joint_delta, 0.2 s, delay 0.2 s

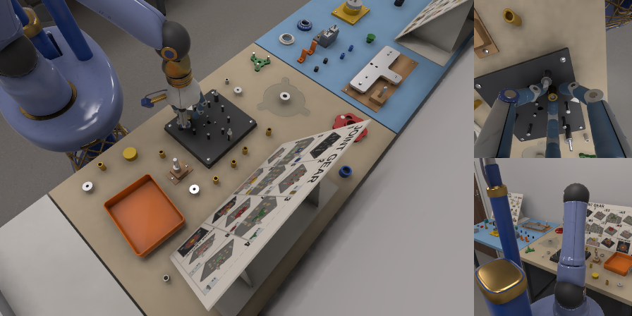R joints -30 24 19 109 -10 48 -92, 362 306 895, 0 0 -100, -82 57 0, 24, tips 0 -20 146, 17 10 147, -18 10 147. Torso joints 480. Base. Camera 810 146 1517, -38 29 -88, 56 83 3

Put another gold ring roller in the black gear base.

R513468507481516550491499t500501500i500500500m500500500
